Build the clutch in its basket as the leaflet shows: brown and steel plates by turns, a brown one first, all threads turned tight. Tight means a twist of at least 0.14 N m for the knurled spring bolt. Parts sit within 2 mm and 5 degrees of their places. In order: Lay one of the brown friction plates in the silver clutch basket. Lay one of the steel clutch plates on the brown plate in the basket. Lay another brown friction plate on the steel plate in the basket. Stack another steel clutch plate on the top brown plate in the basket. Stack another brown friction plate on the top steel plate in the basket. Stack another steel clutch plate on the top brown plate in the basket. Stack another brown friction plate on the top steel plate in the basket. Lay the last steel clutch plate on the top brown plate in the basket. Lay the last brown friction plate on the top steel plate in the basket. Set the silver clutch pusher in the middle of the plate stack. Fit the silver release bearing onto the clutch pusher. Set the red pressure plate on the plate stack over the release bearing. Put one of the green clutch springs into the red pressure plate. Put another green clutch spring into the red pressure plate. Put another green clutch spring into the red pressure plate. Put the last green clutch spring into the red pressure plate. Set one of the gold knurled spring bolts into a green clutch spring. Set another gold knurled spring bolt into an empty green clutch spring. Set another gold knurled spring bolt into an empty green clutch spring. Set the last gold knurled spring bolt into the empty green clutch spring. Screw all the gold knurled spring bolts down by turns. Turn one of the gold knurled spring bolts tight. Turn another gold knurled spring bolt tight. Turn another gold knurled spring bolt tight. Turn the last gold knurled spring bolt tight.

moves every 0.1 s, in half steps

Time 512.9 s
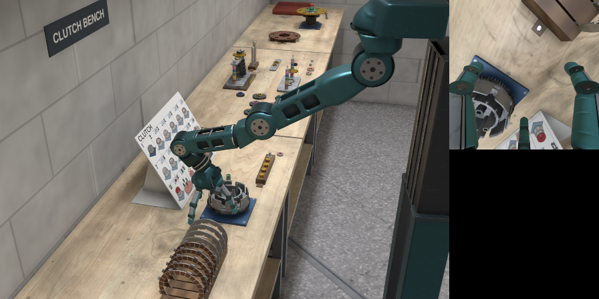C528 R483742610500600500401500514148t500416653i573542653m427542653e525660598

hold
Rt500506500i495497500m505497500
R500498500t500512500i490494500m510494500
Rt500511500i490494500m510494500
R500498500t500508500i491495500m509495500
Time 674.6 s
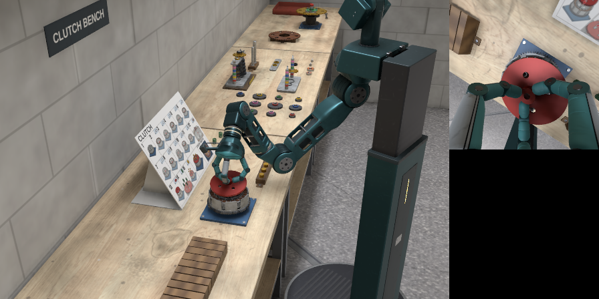C528 R500732631491597479527523594023t500487636i521512637m481511636e548732670

R502498501
hold
hold
hold
R500500500497500501500
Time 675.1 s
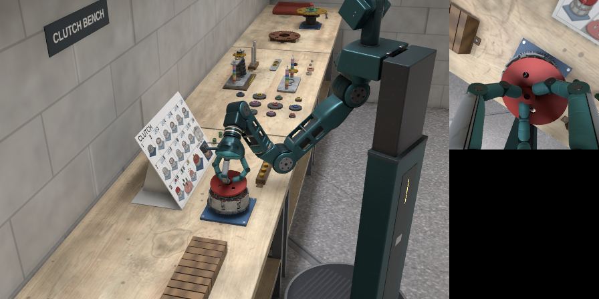C528 R500732631491597479527523594023t500487636i521512637m481511636e548731671

R500500500494500501500
R502500501493498503500
R502498501493498503500
R500498500493500503500
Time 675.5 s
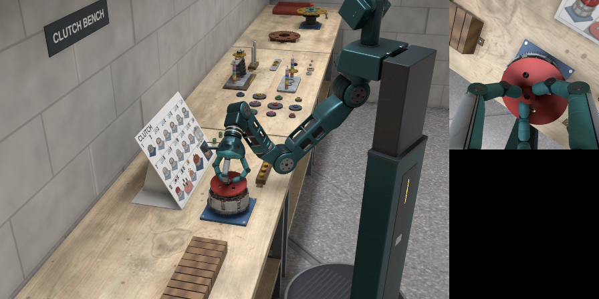C528 R500732631490596474525528593023t500487636i521512637m481511636e549733672

R500500500494500501500
R500500500493500500500
R500500500492498502500
R502500501493498503500
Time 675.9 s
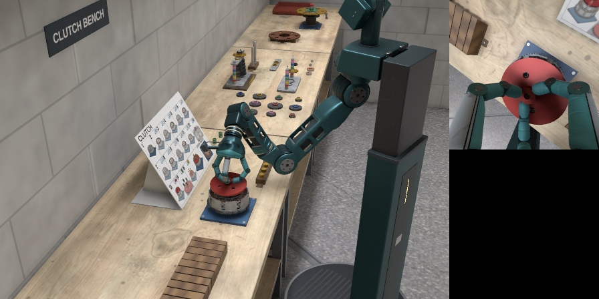C528 R500732631489595469524532591023t500487636i521512637m481511636e550734674

R502500501493498503500
R501502498494500501500
R500506500496500500500
R500508500t500507495m515492488
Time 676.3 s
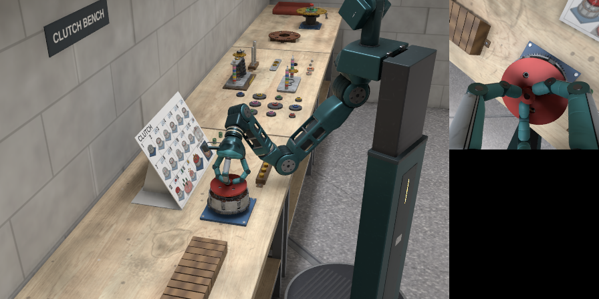C528 R500733630489593466524536590023t500487636i521512637m481511636e552736675

R502510501
hold
R500502500
hold
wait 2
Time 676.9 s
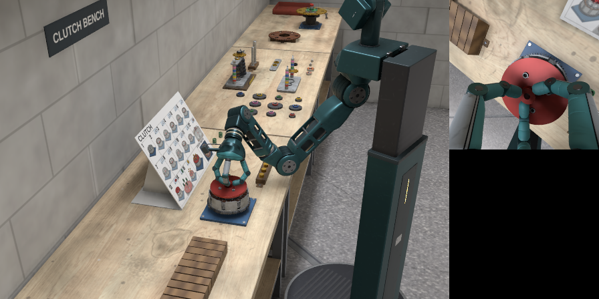C528 R500734630489593466524536590023t500487636i521512637m481511636e553737675

R502508501
R502518501
R502524501
R500520500
